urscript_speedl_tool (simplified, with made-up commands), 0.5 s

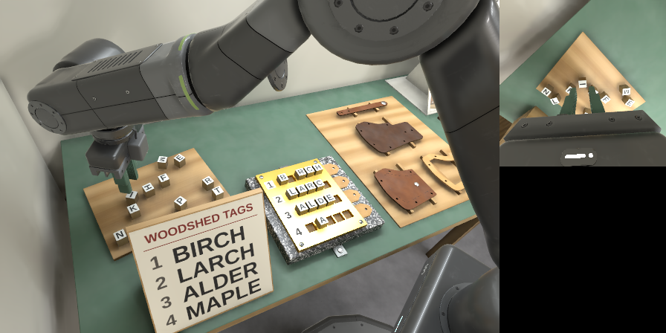R -176 480 383, 1 100 0, 12 0 99, 23. Base. Camera 554, 8 74 67, 99 -10 0

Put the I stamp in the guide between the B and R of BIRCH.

speedl(in_tool([0.007, -0.001, 0.034, 0.00, 0.00, 0.01]), a=5)
rq_move(202)
set_base([0.000, 0.000, 0.000])
